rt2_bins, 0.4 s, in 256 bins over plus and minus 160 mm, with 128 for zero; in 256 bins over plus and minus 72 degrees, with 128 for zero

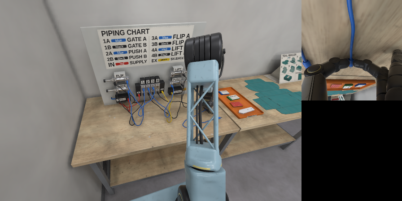R 635 -476 10, 19 -40 -90, 97 23 10, 6, tips 0 -17 158, 30 114 166, 0 12 160, -30 99 175. Base. Head -16 40. Camera 22 180 750, 74 -21 -64, -28 -96 0

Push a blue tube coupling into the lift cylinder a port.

0 127 131 164 128 127 130 255 128 125 131 128 126 129 128 133 132 128 128 128 128 128 128 128 128
